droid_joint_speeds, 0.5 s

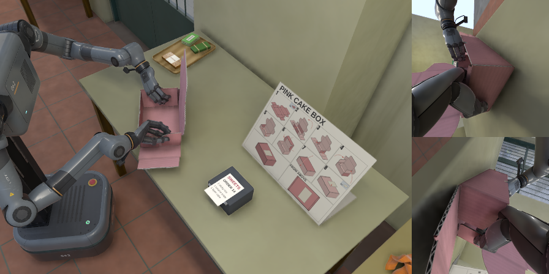R joints 5 35 -33 119 20 -27 -64, 591 -90 64, 93 -1 -36, 1 100 1, 0, tips 17 36 123, 24 50 125, 6 51 123, -13 48 121. L joints 15 43 -23 117 56 -56 -66, 587 150 49, 65 1 -76, 2 100 2, 27, tips 17 -31 123, 26 -76 125, 6 -72 125, -15 -70 121. Torso joints 579. Base. Camera 655 -960 1107, 7 63 -77, 99 -10 0

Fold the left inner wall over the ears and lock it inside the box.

[0.00, 0.00, 0.00, 0.00, 0.00, 0.00, 0.00, 1.00, 0.000, 0.000, 0.000, 0.000, 0.000, 0.000, 0.000, 0.000, 0.000, 0.000, 0.000, 0.000, 0.00, 0.01, 0.01, -0.02, 0.07, 0.01, -0.05, 1.00, 0.008, -0.083, -0.033, -0.003, 0.029, -0.011, 0.000, 0.018, -0.008, -0.001, 0.000, 0.000, 0.000, 0.000, 0.000, 0.000]
